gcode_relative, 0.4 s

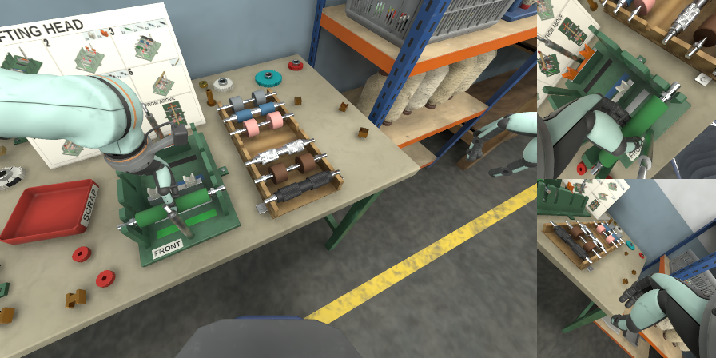R 413 -349 188, 0 0 -100, 91 42 0, 23, tips 13 22 105, 18 57 106, 3 57 105. L 387 179 94, -55 -25 -80, -73 -33 60, 23, tips 13 -21 104, 17 -56 105, 3 -57 105. Base. Head 0 42. Camera 198 -1 459, 56 0 -83, 0 -100 0

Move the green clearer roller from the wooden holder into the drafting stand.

T1 G91 G1 X0.0 Y0.0 Z0.0 A0.0 B0.0 C0.0 S23.0
T2 G91 G1 X0.2 Y-0.1 Z-29.3 A0.0 B0.0 C0.0 S8.2
